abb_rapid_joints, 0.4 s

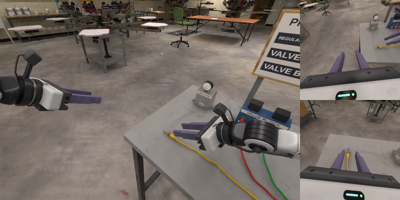R joints 72 57 -89 116 -126 30 26, 531 -89 72, 55 59 -59, 74 -68 0, 43. L joints 126 78 -123 124 76 -35 -155, 536 241 210, 71 -41 -57, -50 -87 0, 45. Torso joints 367. Base. Camera 157 7 491, 80 6 -60, 7 -100 0
T_ROB_R: MoveAbsJ [71.6,56.9,-88.8,116.2,-126.2,30.4,25.7], vmax, fine, tool0;
T_ROB_R: g_MoveTo 42.7;
T_ROB_L: MoveAbsJ [125.5,77.7,-123.4,124.1,76.1,-34.8,-154.7], vmax, fine, tool0;
T_ROB_L: g_MoveTo 44.9;
Set_torso [367.2];
Set_base [0.0,0.0,0.0];

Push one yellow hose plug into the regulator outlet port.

T_ROB_R: MoveAbsJ [72.5,55.9,-90.3,114.5,-122.2,28.4,20.8], vmax, fine, tool0;
T_ROB_L: MoveAbsJ [125.5,77.7,-123.4,124.1,76.2,-34.8,-154.8], vmax, fine, tool0;
Set_base [-0.1,0.0,0.0];
